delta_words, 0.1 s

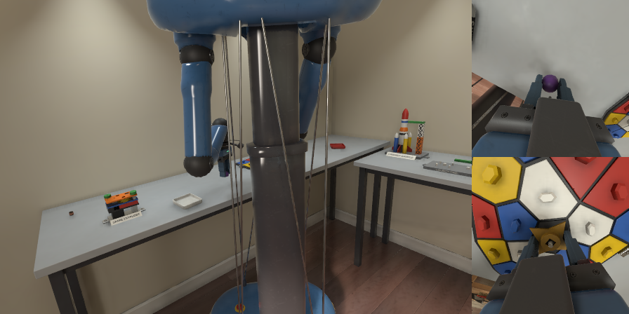R 172 418 1424, 0 100 0, 18 0 98, 54. L -81 378 1116, 0 100 0, 42 0 91, 33. Base. Camera 445, -2 26 96, 100 8 0

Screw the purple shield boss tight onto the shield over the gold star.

R right 0 tipaway 0 open 12 L close 33 B500500500
